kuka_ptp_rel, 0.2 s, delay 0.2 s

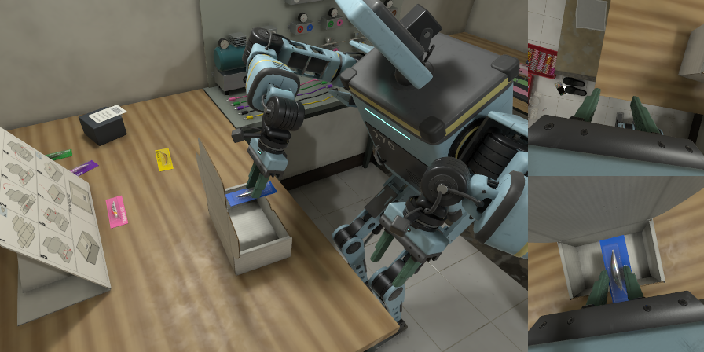R joints 143 15 -101 96 88 -80 84, 554 -21 957, 37 -2 -93, -6 -100 0, 27. L joints 141 76 -92 136 89 -89 60, 421 314 963, 34 0 -94, -1 -100 0, 54. Torso joints 337. Base. Camera 826 596 1550, -34 -69 -63, -90 44 -1

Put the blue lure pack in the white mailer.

R: PTP_REL {A1 -0.63, A2 -2.13, A3 0.18, A4 -1.89, A5 -0.25, A6 -0.08, A7 0.35}
R: GRIP(23.2)
L: PTP_REL {A1 0.05, A2 -0.20, A3 0.02, A4 0.08, A5 0.02, A6 -0.09, A7 0.26}
